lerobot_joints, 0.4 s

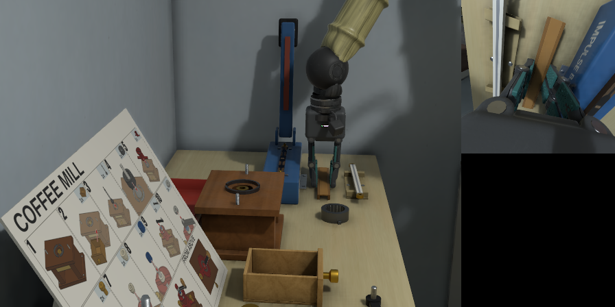R joints 163 15 7 135 -30 -34 119, 513 -227 22, 0 0 -100, 100 0 0, 25. Torso joints 416. Camera 537 1150 504, 12 -95 -30, -99 -12 -1
{"j1.pos": 163.3, "j2.pos": 15.1, "j3.pos": 7.1, "j4.pos": 134.9, "j5.pos": -30.4, "j6.pos": -33.6, "j7.pos": 118.7, "grip.pos": 22, "t1.pos": 416.2}

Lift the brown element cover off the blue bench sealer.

{"j1.pos": 163.3, "j2.pos": 15.0, "j3.pos": 7.0, "j4.pos": 135.1, "j5.pos": -30.5, "j6.pos": -33.4, "j7.pos": 118.8, "grip.pos": 34, "t1.pos": 416.0}
